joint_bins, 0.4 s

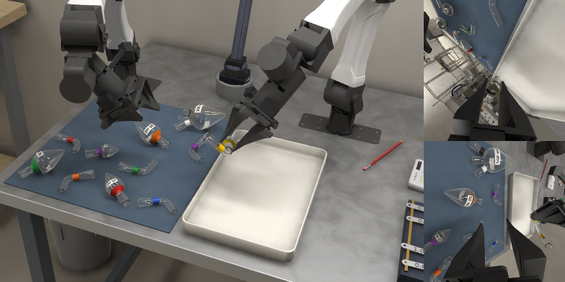R joints 19 29 76 76 51 3, 356 -83 120, -23 58 -78, -18 76 62, 47. L joints 23 -12 133 11 82 42, 372 109 101, 62 -42 -67, -5 83 -56, 28. Camera 1228 365 738, -77 -26 -58, -35 94 4

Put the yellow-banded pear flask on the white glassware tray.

129 114 143 122 148 49 159 121 147 95 173 140 97 61
